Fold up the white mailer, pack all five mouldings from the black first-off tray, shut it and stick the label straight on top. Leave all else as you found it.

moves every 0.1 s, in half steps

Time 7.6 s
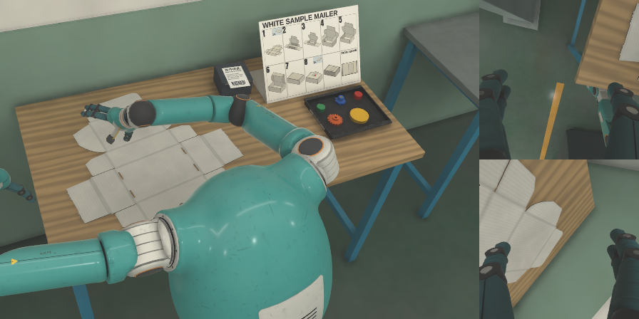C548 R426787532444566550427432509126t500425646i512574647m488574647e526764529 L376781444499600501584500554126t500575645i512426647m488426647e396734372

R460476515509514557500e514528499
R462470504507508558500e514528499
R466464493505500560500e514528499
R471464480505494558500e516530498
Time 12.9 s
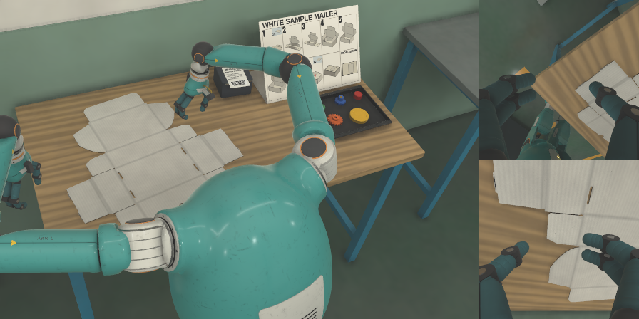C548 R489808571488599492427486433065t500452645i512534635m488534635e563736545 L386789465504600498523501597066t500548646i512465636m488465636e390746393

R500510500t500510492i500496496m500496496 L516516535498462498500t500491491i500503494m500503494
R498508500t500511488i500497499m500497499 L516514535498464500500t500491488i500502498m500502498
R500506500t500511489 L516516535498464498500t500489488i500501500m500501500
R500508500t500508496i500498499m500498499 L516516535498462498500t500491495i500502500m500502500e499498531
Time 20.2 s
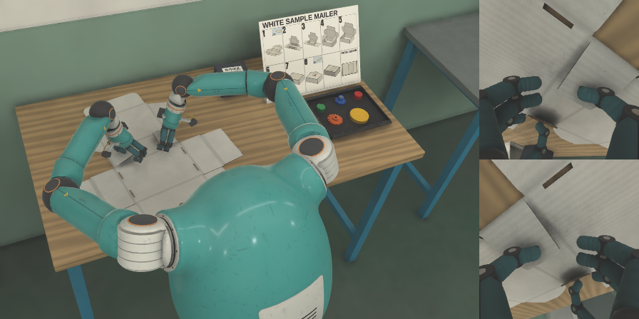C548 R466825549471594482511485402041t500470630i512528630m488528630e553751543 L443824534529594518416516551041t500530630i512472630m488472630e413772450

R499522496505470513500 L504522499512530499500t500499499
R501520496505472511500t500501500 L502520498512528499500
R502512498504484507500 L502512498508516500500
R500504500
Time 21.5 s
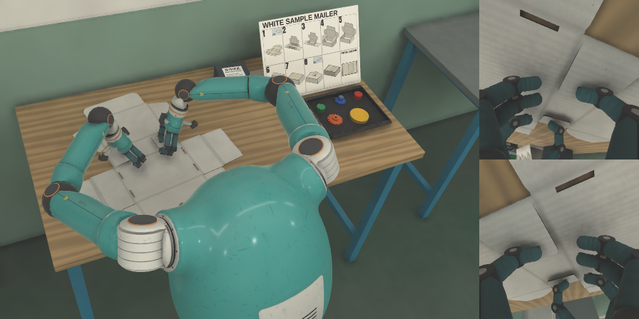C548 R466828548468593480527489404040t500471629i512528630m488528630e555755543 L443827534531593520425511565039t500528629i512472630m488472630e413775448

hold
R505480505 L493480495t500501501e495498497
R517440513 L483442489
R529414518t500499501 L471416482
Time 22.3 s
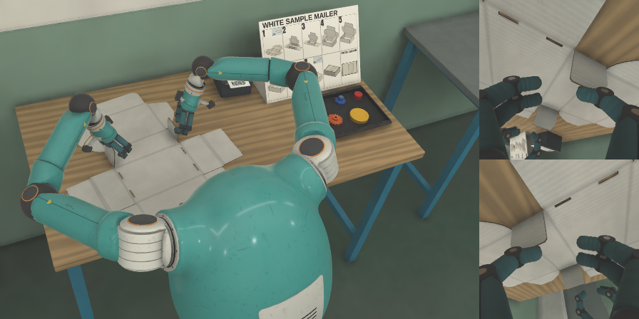C548 R480807553470594483514487402040t500471630i512528630m488528630e569743546 L433806522528594520417513554040t500529630i512472630m488472630e404766440

R565488490495534489500 L482488436488468501500
R563498480495534489500e554470496 L492498434488466501500
R563510470495532489500 L499508433488466501500
R562514466495532489500 L505514431488468501500
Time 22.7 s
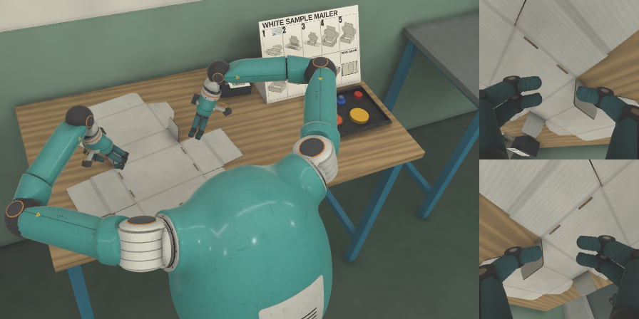C548 R494808548473596488488484402040t500471630i512528630m488528630e581737545 L432807508523596519406516530040t500529630i512472630m488472630e398766428

R562516466495534487500 L507514431488468501500
R562516466495534487500 L507516429486468501500
R560516466495532489500 L505516429486466501500
R560516464495532489500 L507516431488466501500
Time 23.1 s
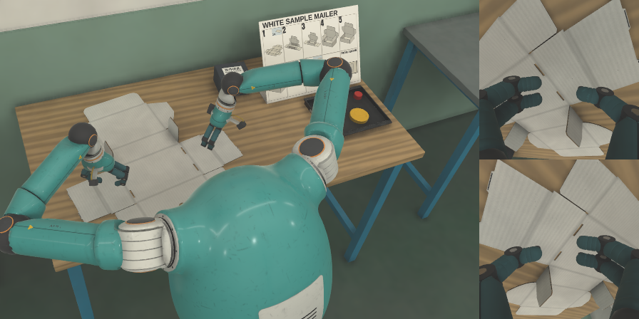C548 R508811541479597491462483409040t500471630i512528630m488528630e591734543 L433810492517597515401517503040t500529630i512472630m488472630e395766416

R557518463495534489500 L510518434488468501500
R548524459495534489500 L517524439487468499500
R534534451495532489500 L530534448488466501500
R525540447495532487500 L537540455488466501500
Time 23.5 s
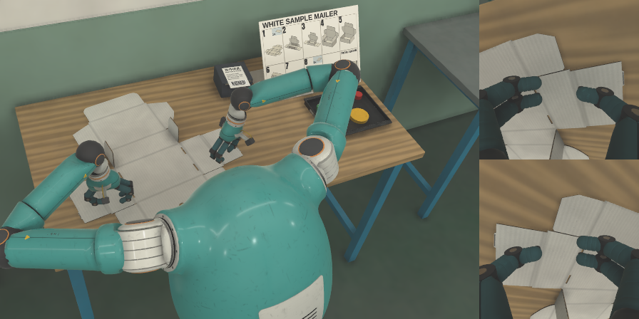C548 R518817531484598492439484422040t500471630i512528630m488528630e597734541 L438816479513599511404516477040t500529630i512472630m488472630e394768408

R523542446495534487500 L540540456488468501500
R518530459498526490500 L531532466490476500500
R508514480499512496500e492504502 L515514484496488501500
Re496494501
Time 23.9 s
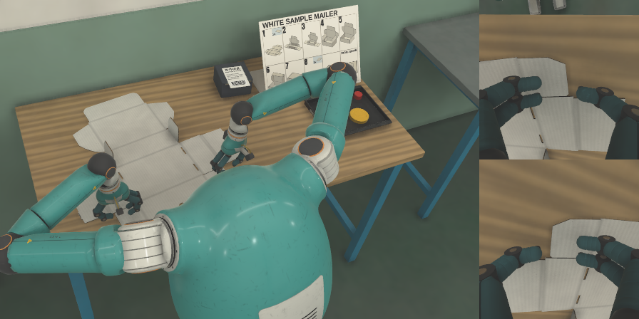C548 R521823524489599493427487433040t500471630i512528630m488528630e596737542 L443822474512599508408514463040t500529630i512472630m488472630e395772407

hold
hold
R494524499 L505524505
R489548498 L508548508
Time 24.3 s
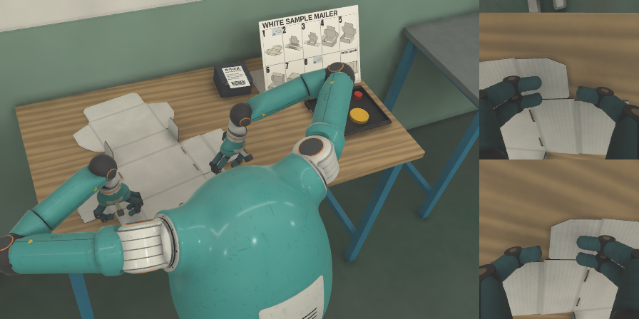C548 R520826524489599493428487432040t500471630i512528630m488528630e594738542 L443825474512599507408514463040t500529630i512472630m488472630e396773407

R491548498 L508548507
R494530499 L503530503
R493514495 L507514505500500500500
R490506492 L512506508
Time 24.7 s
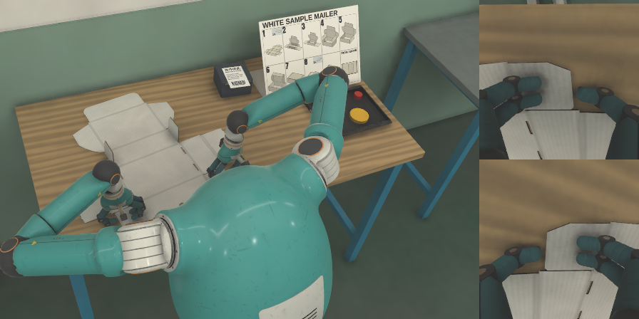C548 R518831523489599493427487432040t500471629i512528630m488528630e591743543 L445830475511599507408513463040t500529629i512472630m488472630e397777408

R488504490 L514506509
R488502492 L512502508
R490494494 L509494504t500500501
R493484495 L507484505
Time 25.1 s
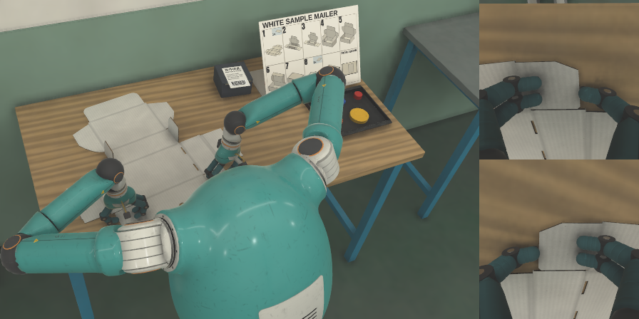C548 R516831522489599493427487433043t500468630i512528630m488528630e589743544 L446830476511599507408513462043t500532631i512472630m488472630e398778410

R493474495 L507474505t500497499
R491466496t500505499 L508466507t500495498
R486462491 L514462509t500494498
R481460488t500507498e488476503 L519460512t500493498
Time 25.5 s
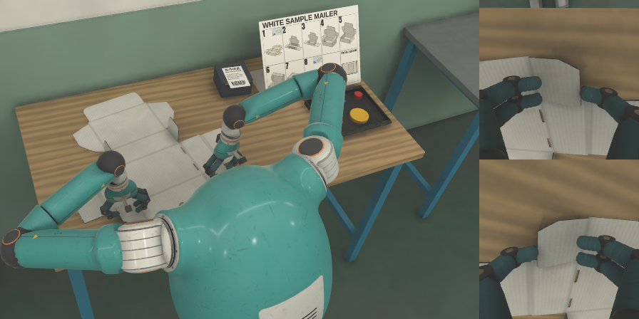C548 R515823521489599493427487433045t500466631i512528630m488528630e589740544 L448822478511599507408513462044t500533630i512472630m488472630e398776413

R476460483t500508498e476478503 L526462517
R469466480t500509498 L531466520t500492498
R464474477t500509498 L536472523t500491498
R463482473498494502500t500509498 L540482524501504496500t500491499
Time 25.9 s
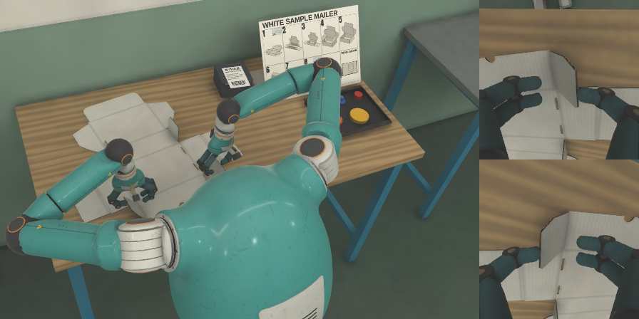C548 R509815518489599494427488433040t500471627i512528630m488528630e584736544 L454814482511599508408513462039t500528627i512472630m488472630e399774421

R462492467497484505500t500508500 L543492519503516495500
R466500465498472509500 L544500515505528495500
R471506463498464511500t500501503 L544506513509534494500t500500504
R476512466498462511500t500497504 L541512509509536494500t500503505
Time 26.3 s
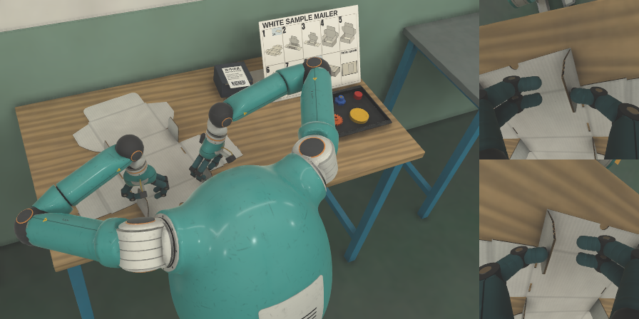C548 R502815511485598490444484419034t500477628i512528630m488528630e578738545 L463814485516598509403517482034t500523628i512472630m488472630e402776428

R476512473501464512500t500496504e482510502 L537512510511538495500t500505504
R478510476501464512500t500496503e486506501 L531510510512536497500t500505502
R483514479501464512500t500496502e490512500 L526516507514536497500t500505501
R488520482503464512500t500496501e494516501 L522520505514536497500t500504501
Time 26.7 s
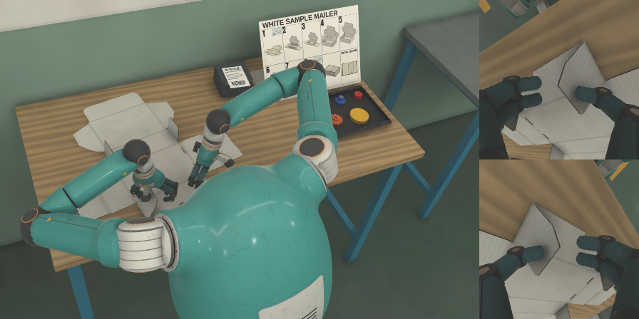C548 R498818506480597487470481407038t500473631i512528630m488528630e574740546 L469817487521597513403519512039t500528630i512472630m488472630e404778430

R488520484503464514500 L519520504512536497500
R491520486503464514500t500497500 L515520503512534497500
R496522491505466513500 L512522499514534497500t500501500
R498524492505466513500 L508524498514534497500
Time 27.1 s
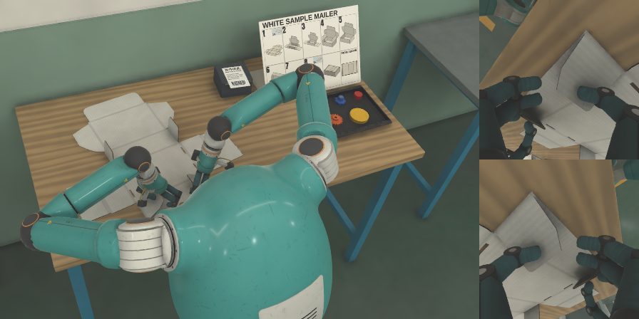C548 R496823503474595484498483402041t500470630i512528630m488528630e574744546 L472822487526595516410518539041t500530631i512472630m488472630e404780428

R498524492505466513500 L505524497514534499500t500500499
R499522494505468513500t500500499 L506522499514532499500
R501520496505470513500t500501499e508506498 L505522497514530499500t500499499
R502518498505474511500 L502520498512528499500
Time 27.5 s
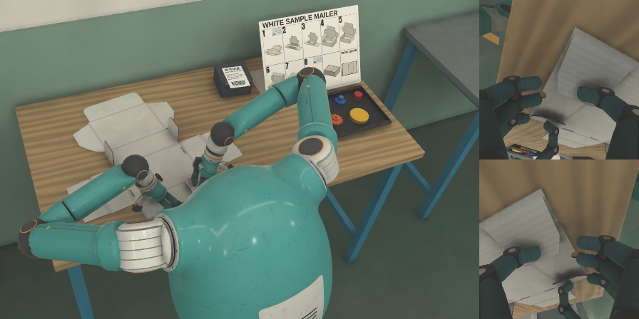C548 R496827502469593481523488404041t500470630i512528630m488528630e576747546 L474826487531593519422513561041t500530630i512472630m488472630e403782423

R500512498502484508500t500501500 L502512498508518500500
Rt500501500
R500502500500500500500
Rt500501500
R502494502 L498494498
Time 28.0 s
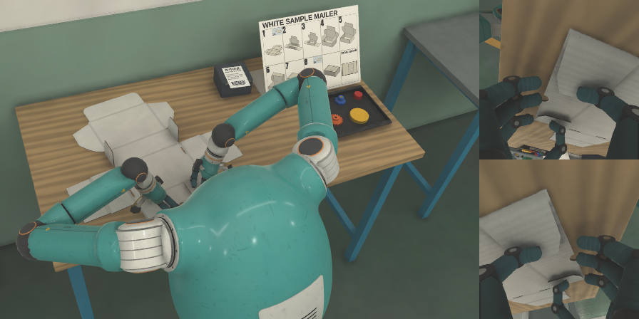C548 R496828501468593480528489405040t500471629i512528630m488528630e576748545 L474827487531593520425511565040t500529629i512472630m488472630e403782422

R512460508 L488458492
R522424516 L475422487t500499500
R532416524500502500500 L462416484498496500500
R536430533500506498500e561440487 L453430482496490499500e470442474
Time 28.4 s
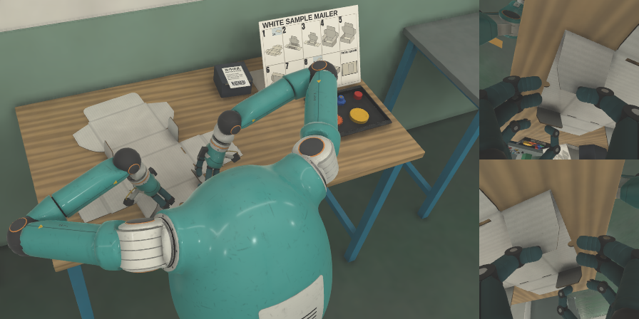C548 R500815505468593481527489404040t500471629i512528630m488528630e584738545 L469814484531593520424511564040t500529629i512472630m488472630e399774420

R531454546498518498500e556456484 L443454492494480499500
R521476557497530497500 L438476506490472500500
R517486560497534497500 L437488512488468501500
R516486562499536496500 L437486512488466501500
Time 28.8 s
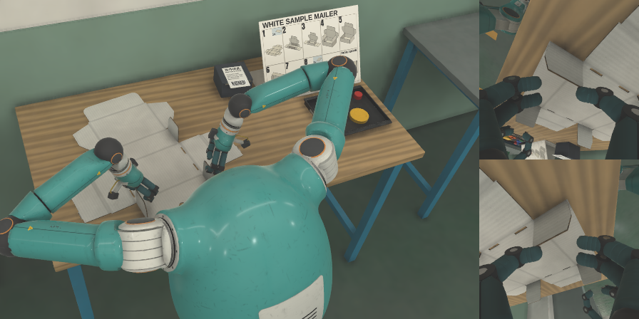C548 R506808516466593485508487401040t500471629i512528630m488528630e595731541 L455807484527594520413515548040t500529629i512472630m488472630e394766414

R518488562499536496500 L437486510488464501500
R518490562499534496500 L436490508490464500500
R523498558499534496500 L437500504490466500500
R527508558500536498500 L436510498488466501500
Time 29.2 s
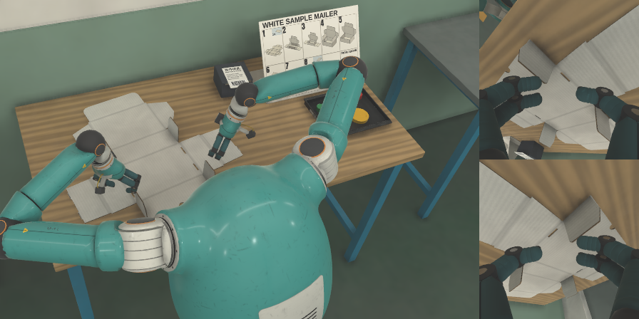C548 R510806530466594493481486403040t500471629i512528630m488528630e602729538 L441805486523596518404518522040t500529629i512472630m488472630e393762410

R529514555500534498500 L436512496488466501500t500501500
R531514555499534496500 L436512496488466503500
R531514557499536496500 L436514496490466502500
R529512557500536498500e512492491 L436514496490466500500
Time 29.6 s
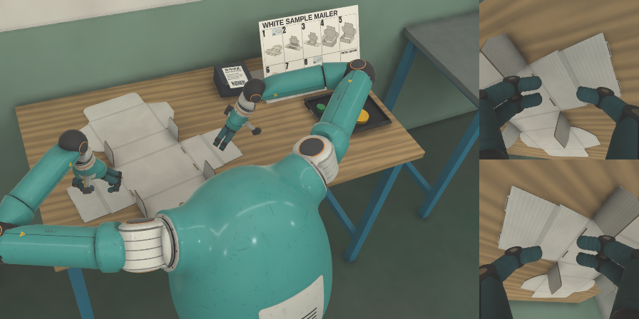C548 R517809543467594502456486411040t500471629i512528630m488528630e607730536 L427808485518597515402519494040t500529629i512472630m488472630e392760406

R529512555499534496500 L436514496490466500500
R529514555499534496500 L438516497488466501500
R523528546497534497500 L447528501488466501500
R513540540500534498500 L459540507488466503500
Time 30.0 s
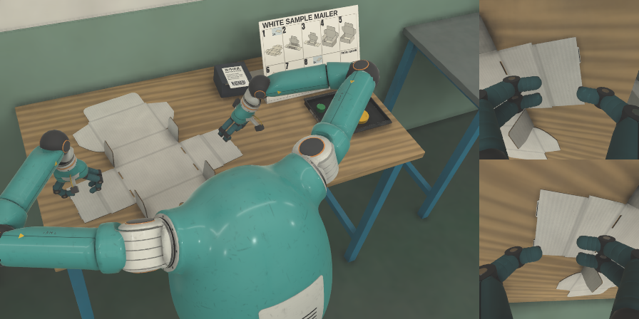C548 R523813554471595508434486426040t500471629i512528630m488528630e608729535 L414812484515598511407518468041t500530629i512472630m488472630e392760404

R507552531500536498500 L468552511488466503500
R503554524499534496500 L474554512490468502500
R501536514500520498500 L485534507494480501500
hold
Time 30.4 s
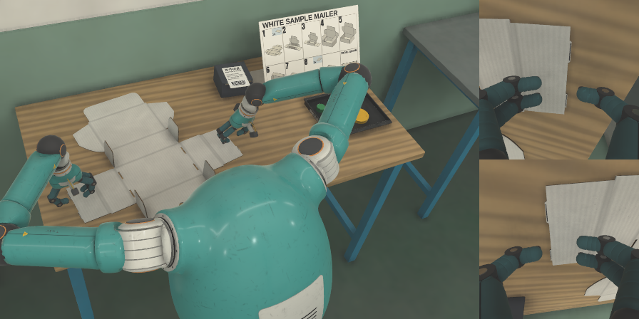C548 R524823560475596514419487443040t500471629i512528630m488528630e605734538 L408822486512599507416514447041t500530629i512472630m488472630e393764408

hold
L500500500
hold
hold
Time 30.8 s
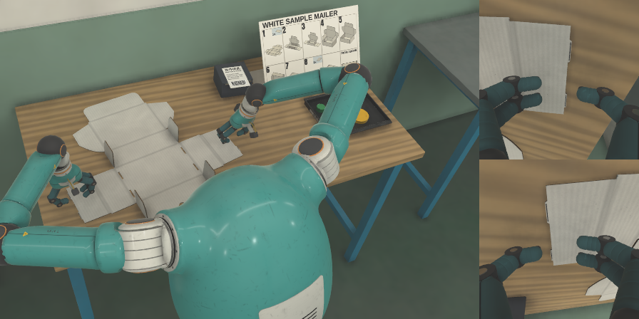C548 R524823560474596514419487443040t500471629i512528630m488528630e605734538 L408822486512599507416514447041t500530629i512472630m488472630e393764408

hold
R500498500 L500498502
hold
hold
hold
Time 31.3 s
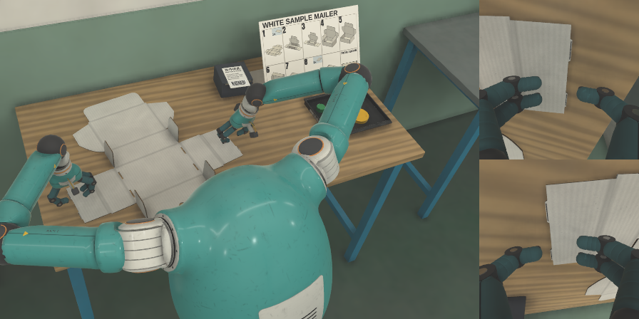C548 R524822560474596514419487443040t500471629i512528630m488528630e605734538 L408822487512599507416514447041t500530629i512472630m488472630e393764408

R496520501 L502520500500498500500
R496540499 L504540501
R495540497 L505542503
R498530498 L502530502
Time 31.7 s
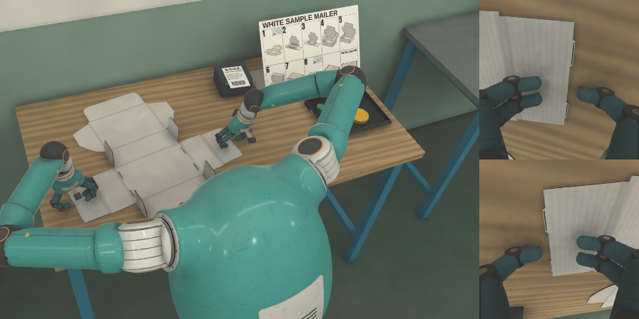C548 R523829560474596514419487443040t500471629i512528630m488528630e603738539 L409829487512599507417514446041t500530629i512472630m488472630e394767408

R500522500 L502522500502500500500
R500516500 L502516500
R500512498t500499501 Lt500500501
hold
Ri500500501
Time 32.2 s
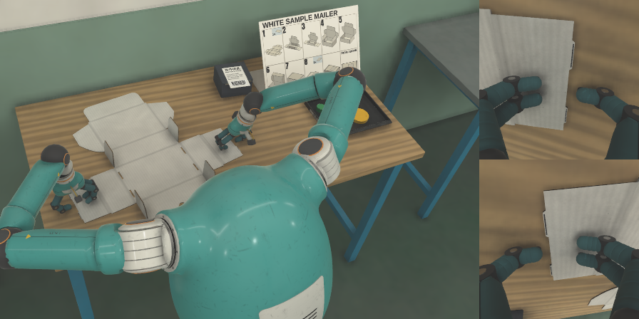C548 R523831560474596515419487443039t500472628i512528630m488528630e602739539 L408830487511599508417514446040t500529628i512472630m488472630e394768408

Rt500499502 L502508502
Lt500501503
R500508498t500498503
R497504497i500500502 L507504505
R492504493t500498503 L512504508t500501504
R488506490e489500505 L514506509
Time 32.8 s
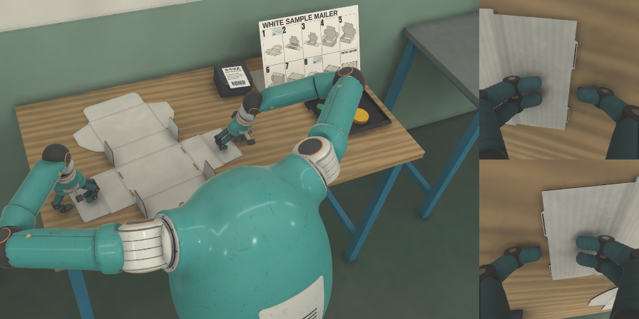C548 R523831559475596515419488443040t500470629i512527631m488528630e602739539 L409830488511599508417513446040t500529629i512472630m488472630e394769409

R483506487i500501501 L516506509
R485504489t500500502 L516506509501500496500
R492494492492498510500 L510496506506500489500
R497484497486494520500i500501500 L504484501512500479500
